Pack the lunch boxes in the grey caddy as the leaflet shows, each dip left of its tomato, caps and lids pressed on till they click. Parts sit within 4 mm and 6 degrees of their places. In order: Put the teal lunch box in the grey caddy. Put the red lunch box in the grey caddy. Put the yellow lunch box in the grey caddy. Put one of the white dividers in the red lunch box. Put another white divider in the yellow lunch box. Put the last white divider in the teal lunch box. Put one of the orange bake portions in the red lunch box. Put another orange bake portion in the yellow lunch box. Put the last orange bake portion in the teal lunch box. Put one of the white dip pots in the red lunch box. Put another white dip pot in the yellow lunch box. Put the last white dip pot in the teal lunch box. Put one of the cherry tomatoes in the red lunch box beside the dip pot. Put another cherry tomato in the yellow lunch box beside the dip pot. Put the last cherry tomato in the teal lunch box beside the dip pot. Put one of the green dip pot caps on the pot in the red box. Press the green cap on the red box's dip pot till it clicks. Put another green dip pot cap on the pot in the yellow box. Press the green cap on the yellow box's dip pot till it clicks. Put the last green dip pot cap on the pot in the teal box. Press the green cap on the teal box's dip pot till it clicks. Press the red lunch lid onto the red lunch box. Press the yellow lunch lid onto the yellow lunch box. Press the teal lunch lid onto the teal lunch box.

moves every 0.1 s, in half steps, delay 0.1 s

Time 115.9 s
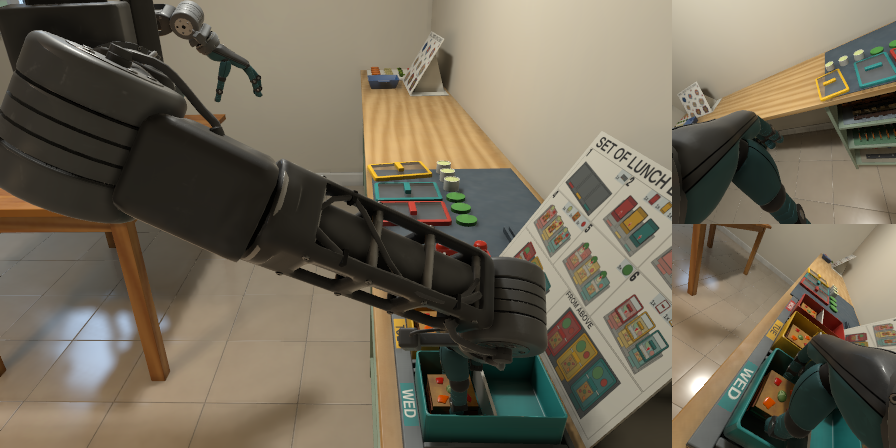C526 R531612361503600498507501600033t515514625i515579626m506545566r490541559e456519327 L430564583500600500412500452096t515512623i521394624m504394625r487393622e317515572

hold
R500502500
hold
Rt499504500i500496500
R500500500t500501500i500499500
Rt500499500i500501500
R500498500t500497500i500503500
R500496500t500497500i500503500
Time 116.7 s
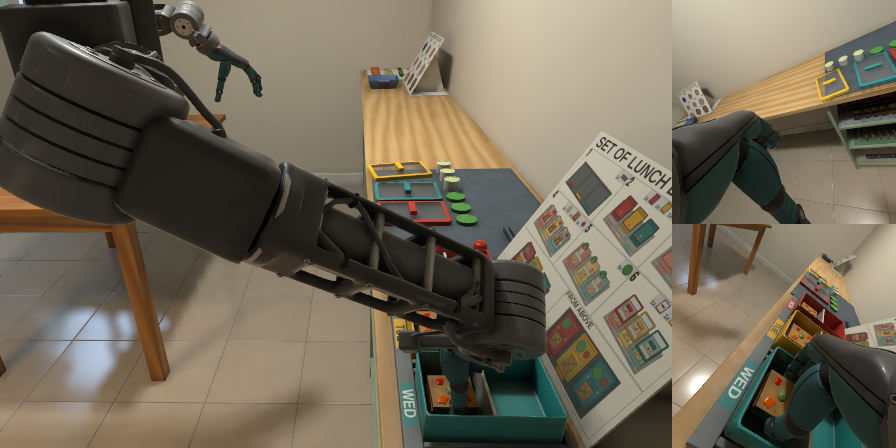C526 R531612361503600498507501600035t515512625i515581626m506545566r490541559e456519327 L430564583500600500412500452096t515512623i521394624m504394625r487393622e317515572

R500488500
R500476500m500499503r500499502
R500462500i500501500m500499505r500499505
R500454500m500500505r500499505
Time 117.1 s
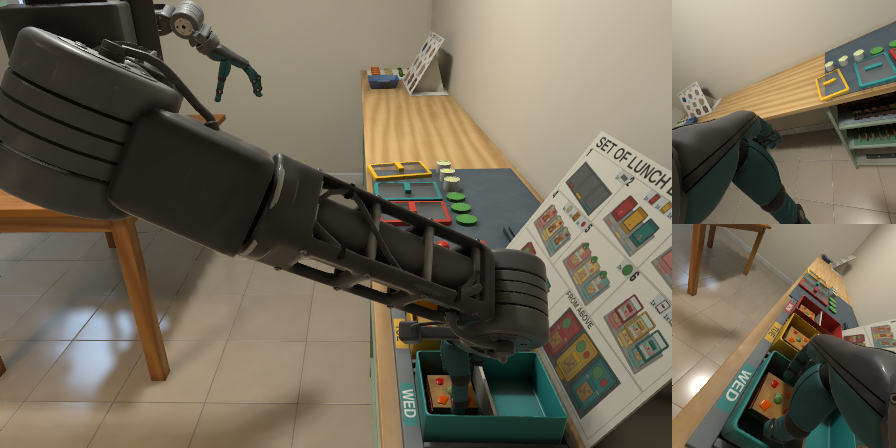C526 R531609361503600498507501600038t515510625i515583626m506544568r490541560e455519327 L430564583500600500412500452096t515512623i521394624m504394625r487393622e317515572

R500458500m500500504r500500504
R500468500m500500503r500500503
R500482500
R500494500
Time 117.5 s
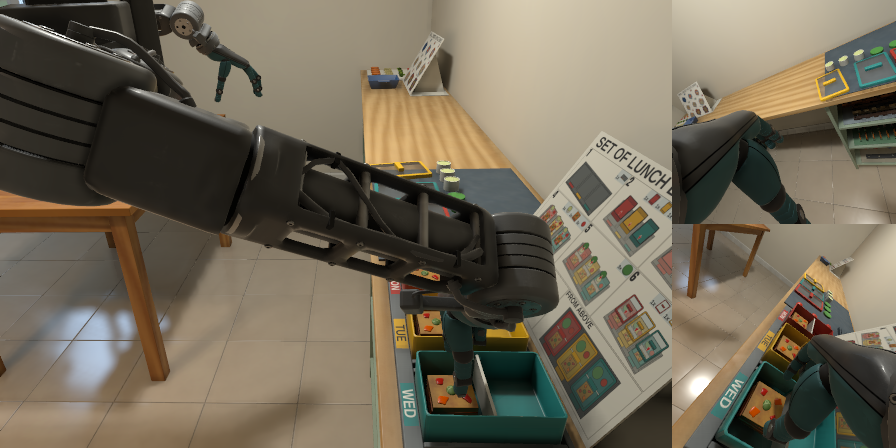C526 R531601361503600498507502600039t515510625i515584626m506544573r490540565e452516327 L430564583500600500412500452096t515512623i521394624m504394625r487393622e317515572

hold
hold
R500486500
R500472500
R500464500
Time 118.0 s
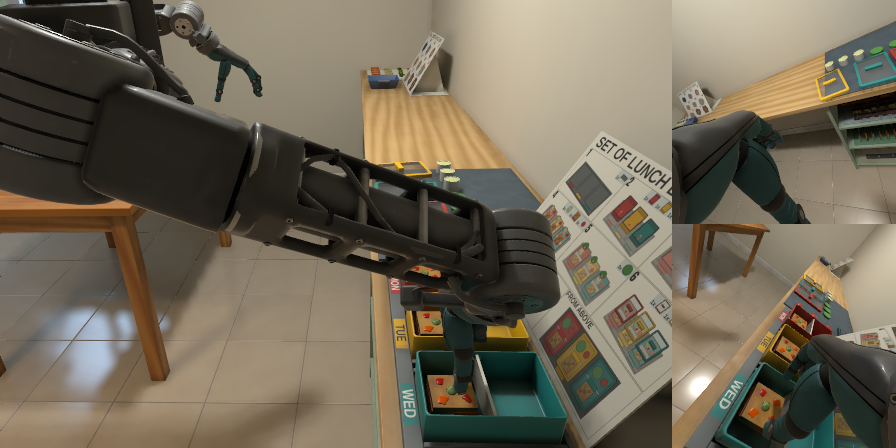C526 R531599361503600498507501600039t515510625i515584626m506544574r490540566e451516327 L430564583500600500412500452096t515512623i521394624m504394625r487393622e317515572

R501468498
R501480498
hold
hold
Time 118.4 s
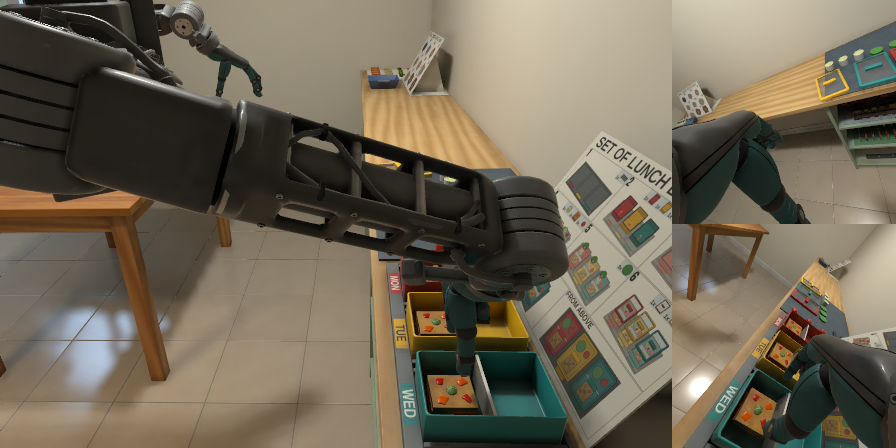C526 R531593361503600498507501600039t515510625i515584626m506544574r490540566e449514326 L430564583500600500412500452096t515512623i521394624m504394625r487393622e317515572

hold
B499500503
B497501513
B495503527
R497500503 B493506541
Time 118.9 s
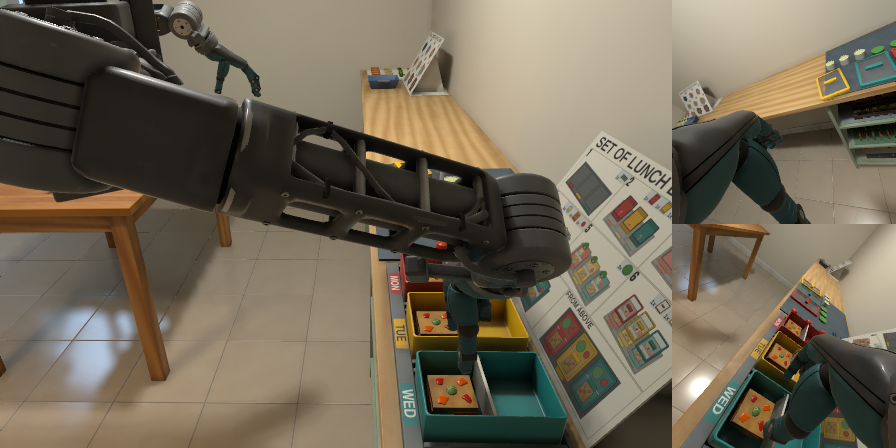C526 R532593362503600498505501600039t515510625i515584626m506544574r490540566e451514327 L428564583500600500413500451096t515512623i521394624m504394625r487393622e315515570

B490507553
B488508563
B487510570
B487511574
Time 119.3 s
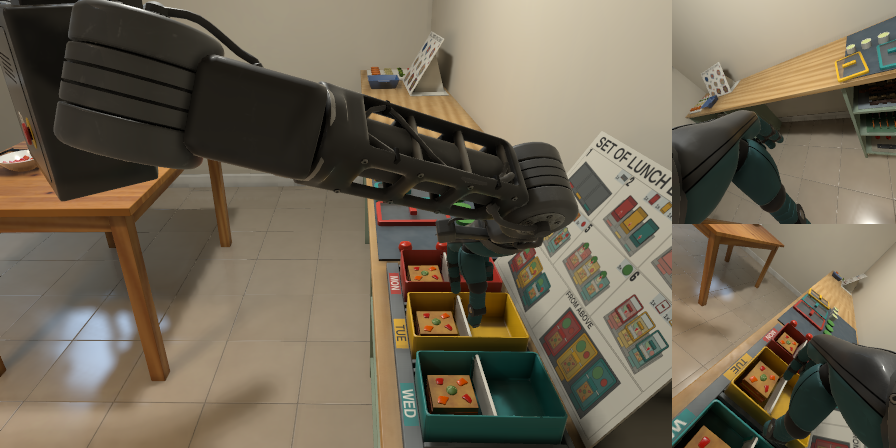C526 R539593385503600499490501599039t515510625i515584626m506544574r490540566e464514338 L403564588500600500421500438096t515512623i521394624m504394625r487393622e294515558

B488512574
B490512571
R501500498501500498500 B491511565
B492510556
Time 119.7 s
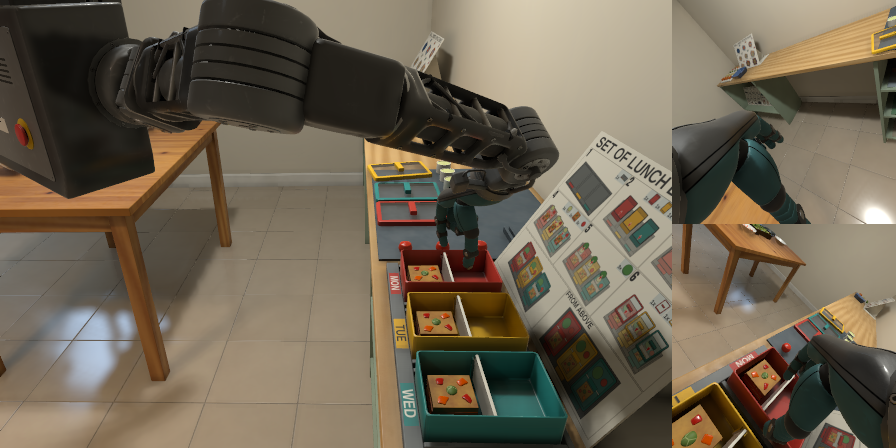C526 R543593420503600500468501595039t515510625i515584626m506544574r490540566e481514358 L366564588500600500437500422096t515512623i521394624m504394625r487393622e266515535

B494509545
B497506533
B498503519
hold
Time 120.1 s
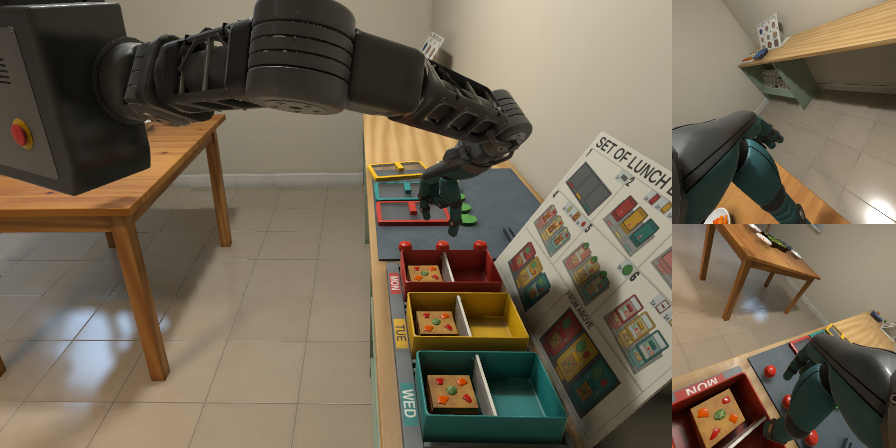C526 R542593444503600501455501589039t515510625i515584626m506544574r490540566e489514373 L342564585500600500449500414096t515512623i521394624m504394625r487393622e251515518

hold
hold
R500500503
hold
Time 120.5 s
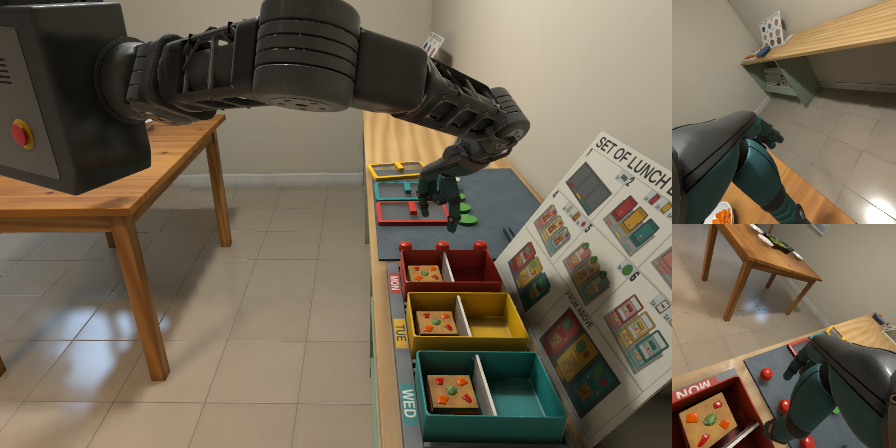C526 R542593445504600501454501589039t515510625i515584626m506544574r490540566e489514374 L341564584500600500449500414096t515512623i521394624m504394625r487393622e250515516

hold
R505500517500504500500t500504500i500496500
R508500538502510501500
R513500557503516503500
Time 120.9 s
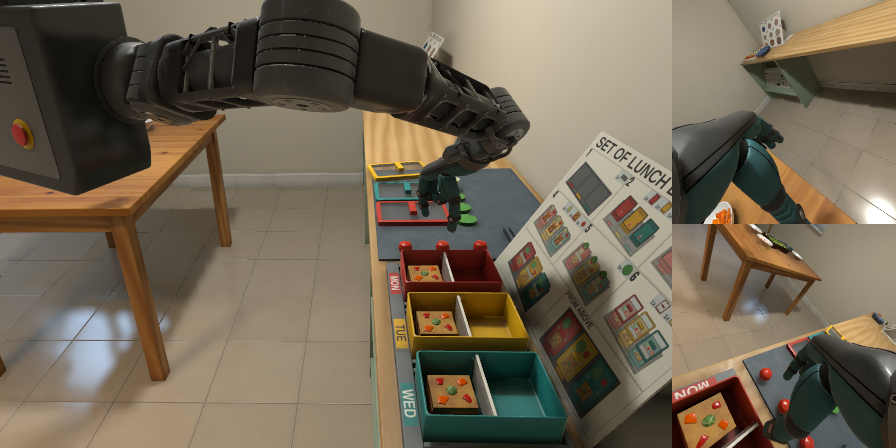C526 R542593447504600501455501589038t515510625i515583626m506544574r490540566e490515374 L341564584500600500449500414096t515512623i521394624m504394625r487393622e250515517

R517500571503520503500t500503500i500497500
R521500589503526505500t500505499i501494499m500500497r500500497
R523500601505532507500t500501500i500498500m500500501r500501500
R525500605506534505500t500499500i500502500m500500501r500500501
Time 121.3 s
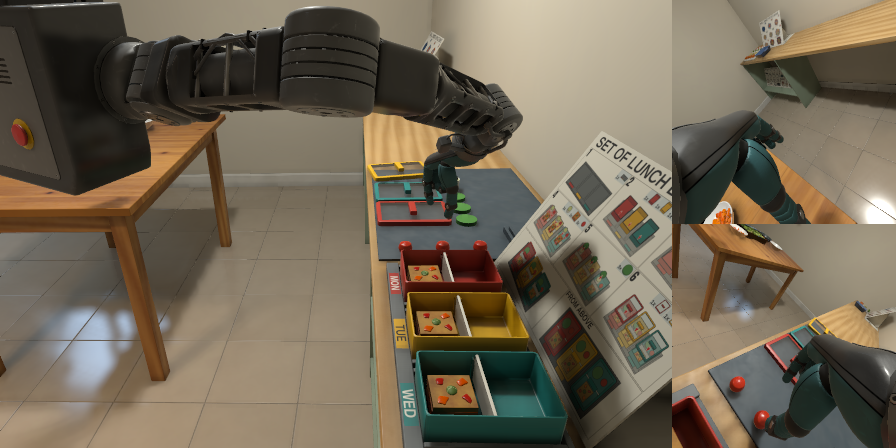C526 R546593462501600503469498595030t515515625i515577625m506544573r490540565e496518380 L341564584500600500450500414096t515512623i521394624m504394625r487393622e250515516

R526500604505536504500
R525500603505536504500
R523500601506536505500
R523500599506538505500
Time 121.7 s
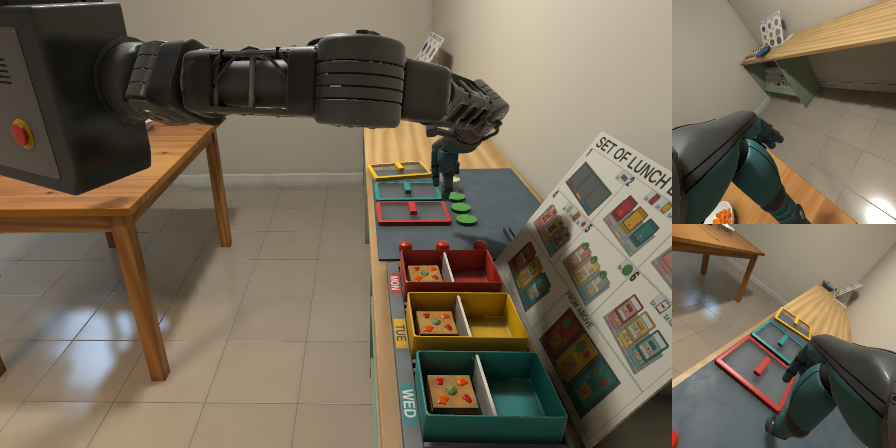C526 R552593484497600506495494600032t515515625i515579625m506544574r490540566e504525390 L341564584500600500450500414096t515512623i521394624m504394625r487393622e250515516

R523500599506538505500
R524500597506536505500
R523498596506536505500
R523498596506538505500
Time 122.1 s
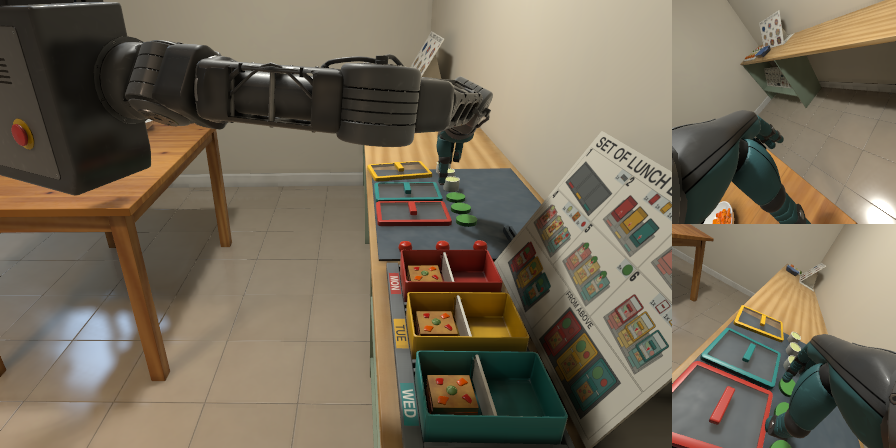C526 R557593506494599512522490597032t515515625i515579625m506544574r490540566e510533401 L341564584500600500450500414096t515512623i521394624m504394625r487393622e250515516

R523500596506538505500
R523500596505538504500
R523500599505538504500
R523500599506538505500e508520592
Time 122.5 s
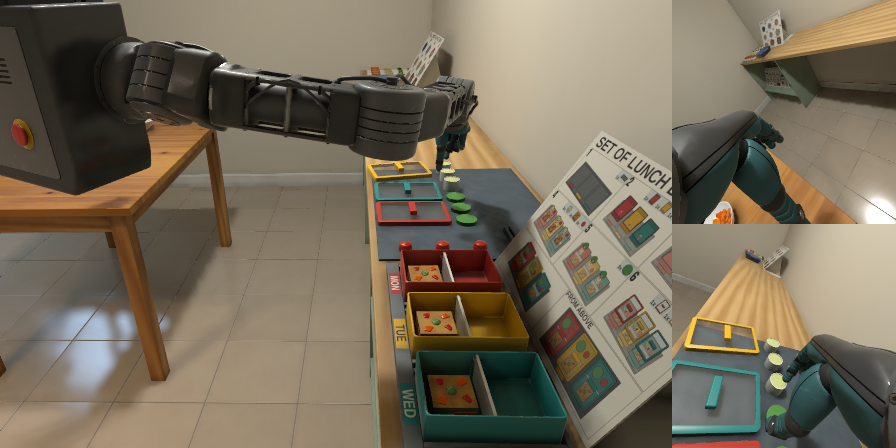C526 R562592527494598518549488587032t515515625i515579625m506544574r490540566e514542417 L341564584500600500450500414096t515512623i521394624m504394625r487393622e250515517

R525500600505538507500
R526500601505536504500
R524506604505536504500
R523516601505536504500
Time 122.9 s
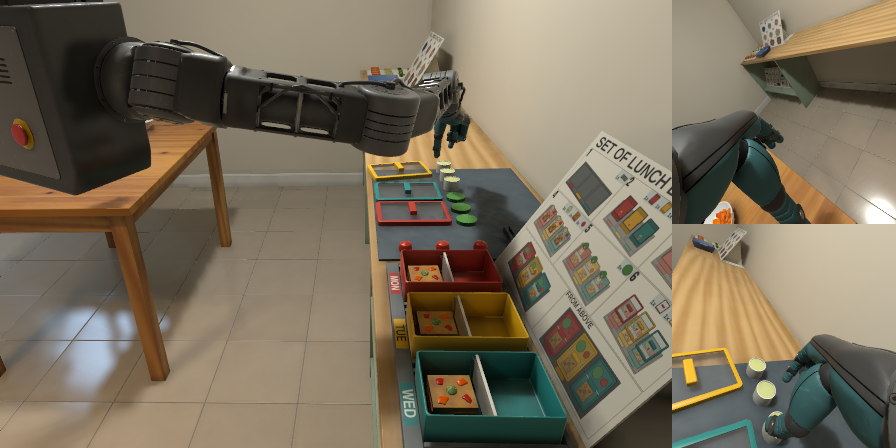C526 R567592549494597523571488570032t515515625i515579625m506544574r490540566e514546438 L341564584500600500450500414096t515512623i521394624m504394625r487393622e250515516

R523526596505534504500
R521538579503528503500
R515544561502522501500
R509542536502516501500
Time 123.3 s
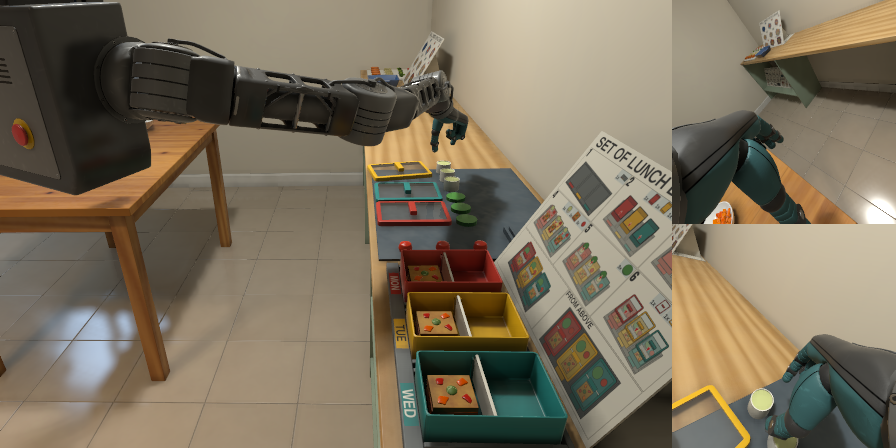C526 R572598569496596528586489551032t515515625i515579625m506544574r490540566e507549464 L341564584500600500450500414096t515512623i521394624m504394625r487393622e250515516

R506532521502512501500
R505518507
hold
hold
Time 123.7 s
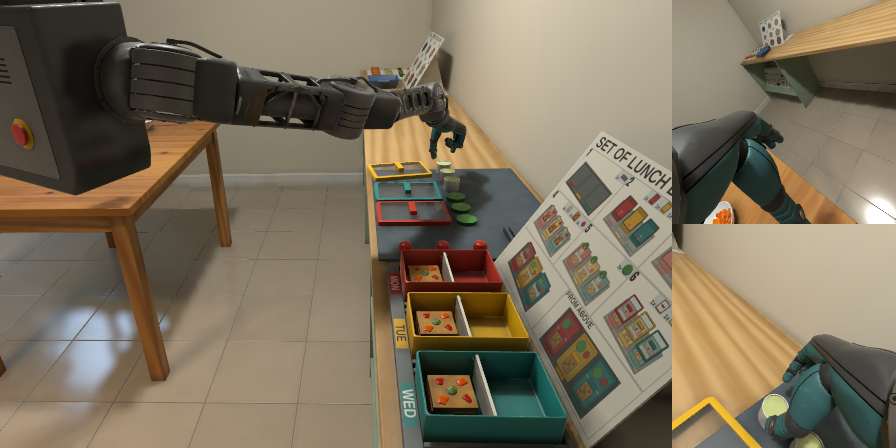C526 R573605575497596529590490543032t515515625i515579625m506544574r490540566e500550477 L341564584500600500450500414096t515512623i521394624m504394625r487393622e250515516

R501502498
hold
hold
hold
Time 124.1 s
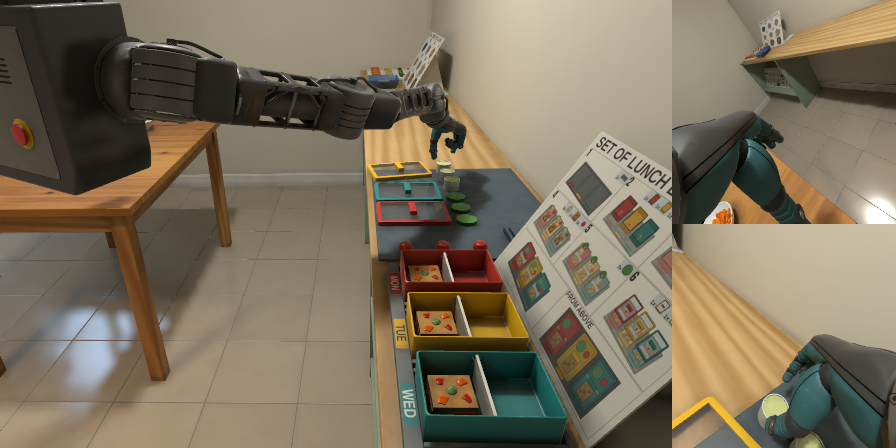C526 R573605575497596529590490543032t515515625i515579625m506544574r490540566e500550477 L341564584500600500450500414096t515512623i521394624m504394625r487393622e250515516

hold
R503510500
R503520500
R502526501
R500526500
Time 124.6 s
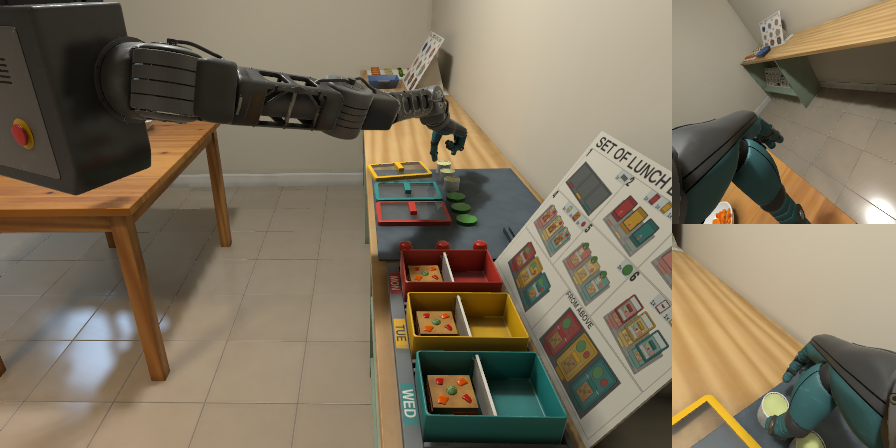C526 R574607574497596529590490543032t515515625i515579625m506544574r490540566e499550478 L341564584500600500450500414096t515512623i521394624m504394625r487393622e250515516

R500524500
R500520500
hold
hold
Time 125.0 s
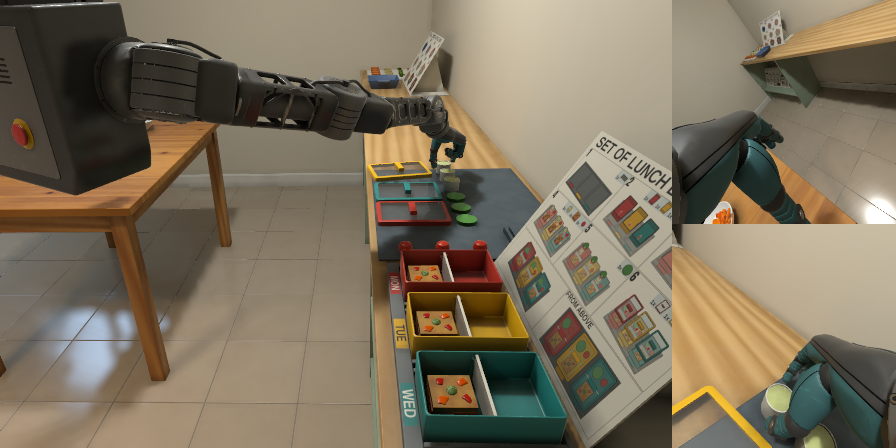C526 R574612574497596529590490543032t515515625i515579625m506544574r490540566e496552482 L341564584500600500450500414096t515512623i521394624m504394625r487393622e250515516

R500500500
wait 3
Rt500505500i500495500
hold
Rt500505500i500495500
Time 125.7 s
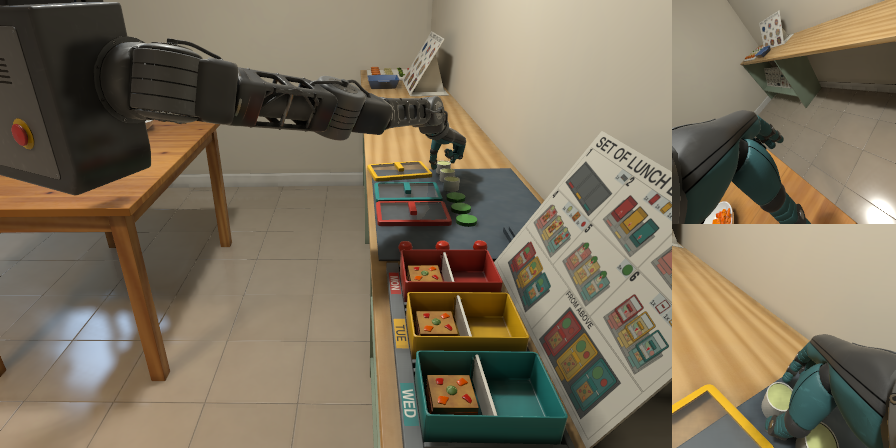C526 R574613575497596529590490543031t515515625i515578626m506544574r490540566e496552482 L341564584500600500450500414096t515512623i521394624m504394625r487393622e250515516

Rt500504500i500495500
Rt500504500i500495500
Rt500504500i500494500
Rt500503499i500496499
Rt500507498i501493498m500500497r500500497
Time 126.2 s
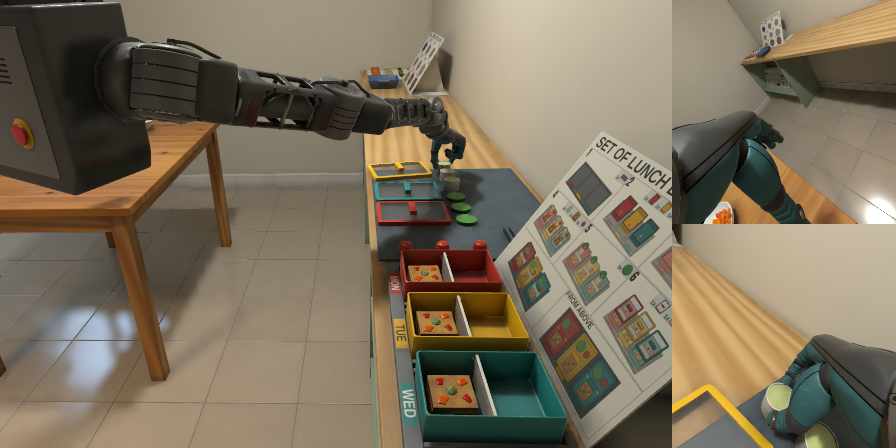C526 R574613575497596529590490543022t515521625i515572626m506544574r490540566e496552482 L341564584500600500450500414096t515512623i521394624m504394625r487393622e250515516

R500490500t500509498i501492498
R500474500t501510498i501492498m500500497r500500497
R503452497m500500497r500500497
R501436486t501509499m500500497r500500497e544480446
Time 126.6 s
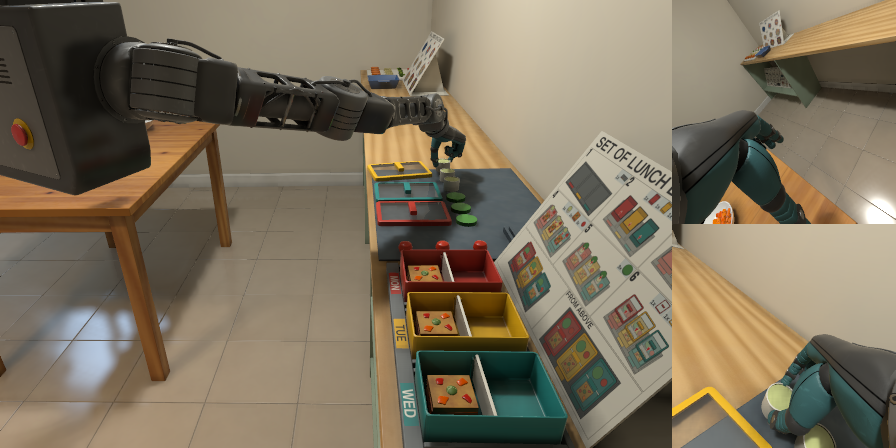C526 R573610575497596529590490543021t515521624i515571625m506544571r490540563e497551480 L341564584500600500450500414096t515512623i521394624m504394625r487393622e250515516

R498434465498498499500m500500497r500500497
R494448438500496500500
R488462416500496500500m500500497r500501497
R485474401500496500500
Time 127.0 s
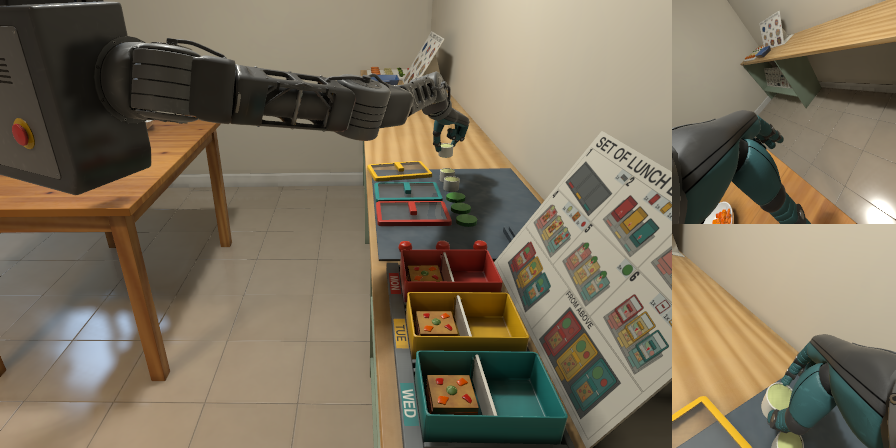C526 R573598570498596528589489543021t515522624i515571625m506544568r490540560e508548463 L341564585500600500450500414096t515512623i521394624m504394625r487393622e250515516

R486484393502494501500i501492499m500500497r500501498
R487494389500492503500
R487498389500492503500m500501498r500501499
R487500389499494502500
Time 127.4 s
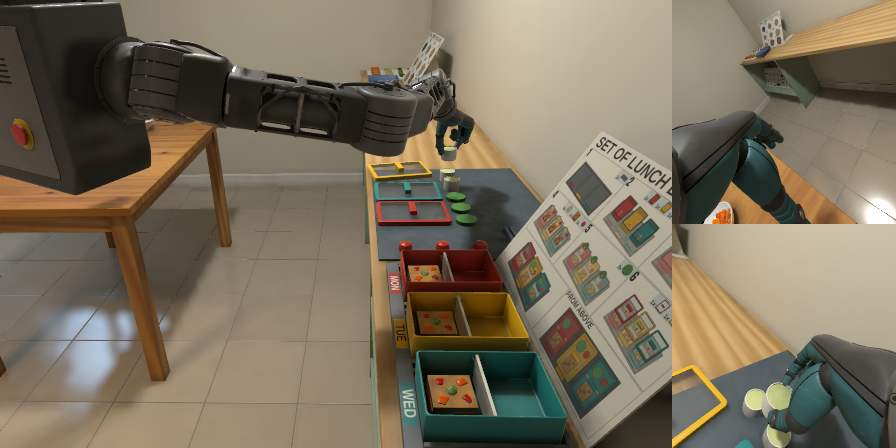C526 R570593545497596529588489547021t515522624i515571625m506544564r490541557e514546436 L341564584500600500450500414096t515512623i521394624m504394625r487393622e250515516

R487500389500494500500
R487500389502492501500r500501499
R485500388500492503500
R487500389499494502500
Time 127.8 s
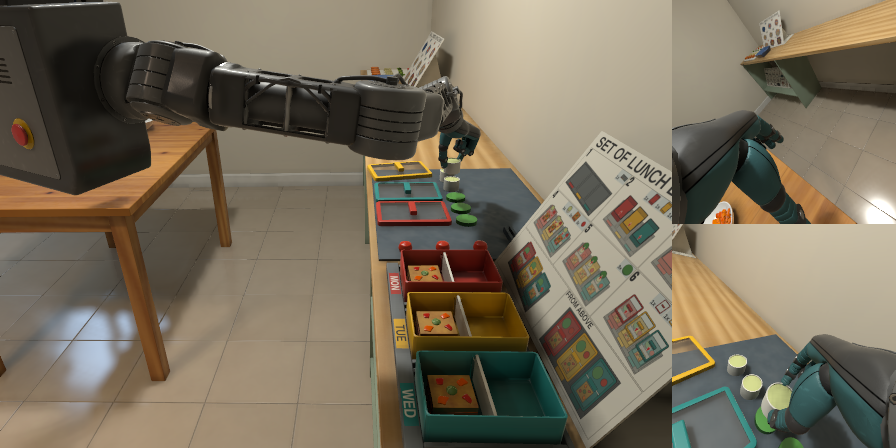C526 R567593521496596529585488551021t515522624i515571625m506545563r490542556e513539411 L341564584500600500450500414096t515512623i521394624m504394625r487393622e250515516

R487500389499494502500
R486500391499492502500
R487500389500492500500e455444425
R487500389502494501500e452450433
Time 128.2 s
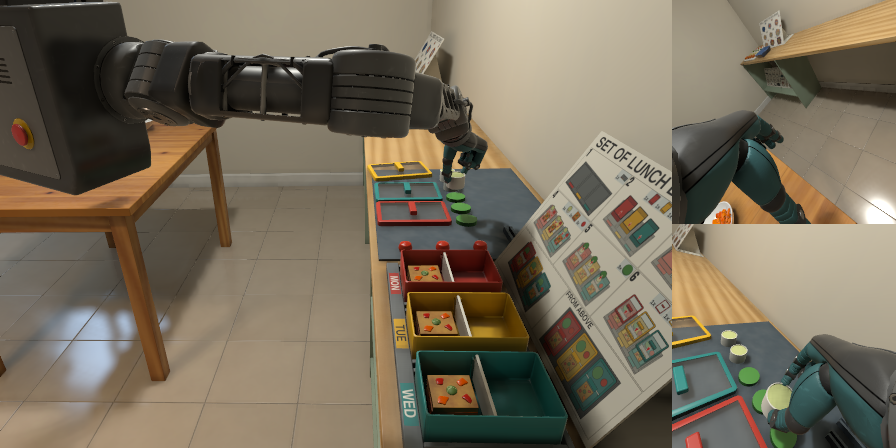C526 R563593497494596528583489555021t515522624i515571625m506545563r490543556e506527392 L341564584500600500450500414096t515512623i521394624m504394625r487393622e250515516

R486500391500494503500e448452437
R486500391499494502500e446456443
R486500391500494500500
R486500391500494500500
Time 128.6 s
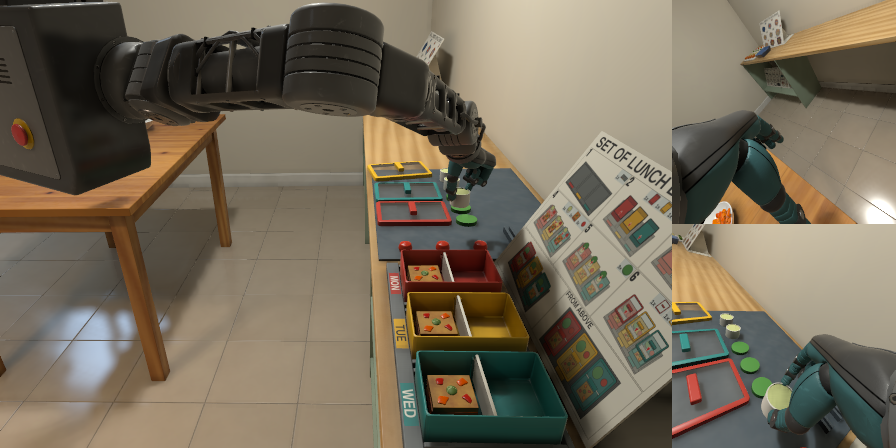C526 R560593473493596528580489559021t515522624i515571625m506545563r490543556e494516378 L341564584500600500450500414096t515512623i521394624m504394625r487393622e250515516

R487502392499494502500
R486504393499492502500
R487508399
R489516412500494500500
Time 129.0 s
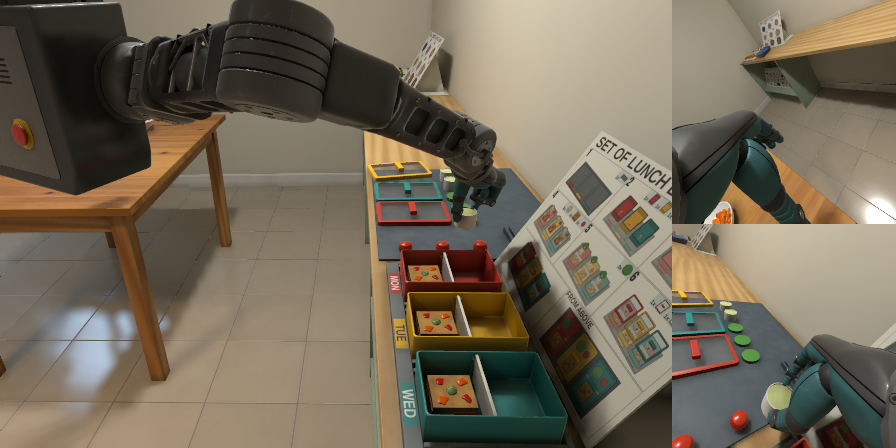C526 R557593450492596527578489562021t515522624i515571625m506545563r490543556e480516366 L341564584500600500450500414096t515512623i521394624m504394625r487393622e250515516

R490522430
R494524454500496500500
R497522472
R500512487
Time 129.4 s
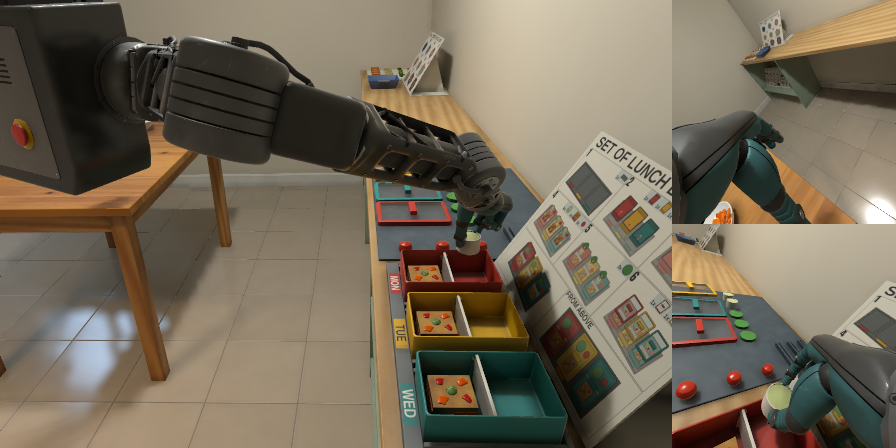C526 R555598434492596527576488564021t515522624i515571625m506545563r490543556e471523360 L341564584500600500450500414096t515512623i521394624m504394625r487393622e250515516

hold
hold
hold
hold
R503510500498504499500
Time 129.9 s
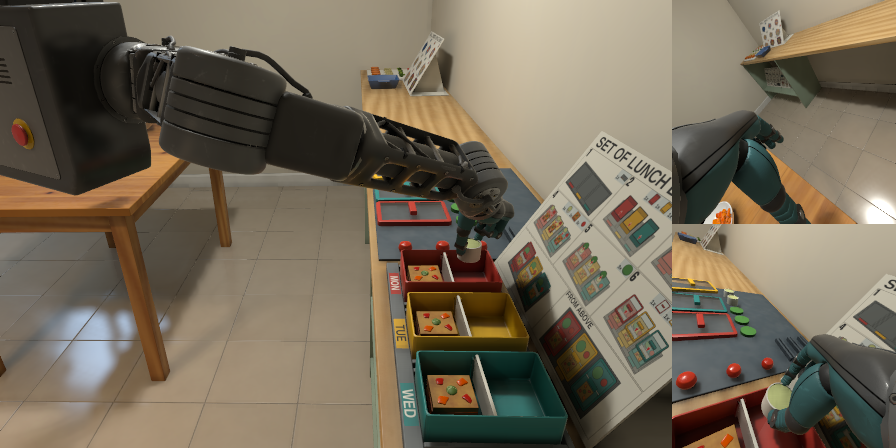C526 R555599432491596527575488565021t515522624i515571625m506545563r490543556e470524359 L341564584500600500450500414096t515512623i521394624m504394625r487393622e250515516

R504522501498506499500
R503532500
R501534498500502500500
R500534500
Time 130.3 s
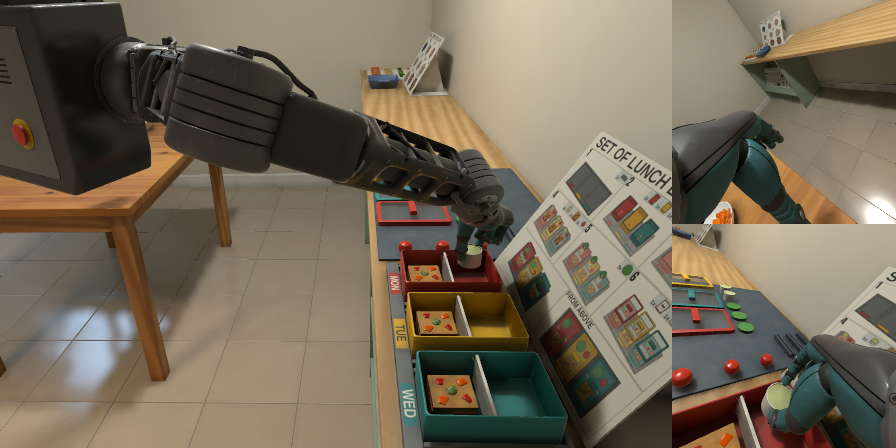C526 R555604432492596527577489563021t515522624i515571625m506545563r490543556e472524360 L341564584500600500450500414096t515512623i521394624m504394625r487393622e250515516

R499534502
R500528500
R500518500
R500508500
